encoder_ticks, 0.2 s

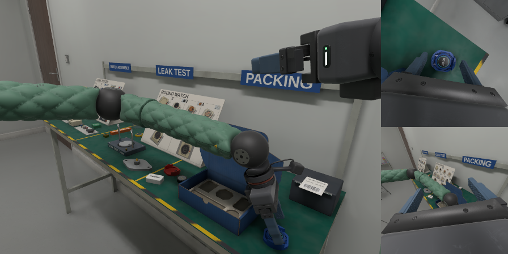R joints 29 35 34 125 -79 89 -22, 581 -454 436, 58 81 -10, 81 -56 15, 110. L joints 83 -5 -94 79 -104 61 17, 721 -421 42, 14 -40 -91, -94 -34 1, 80. Torso joints 601. Base. Camera 255 -556 438, 69 65 -31, 69 -73 1
2375,2447,2431,3476,1148,3065,1801,110,2989,1992,983,2951,868,2744,2236,80,601,0,0,2048

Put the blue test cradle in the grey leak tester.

2375,2447,2431,3476,1148,3065,1802,110,2977,1991,973,2946,857,2733,2236,80,601,0,0,2048
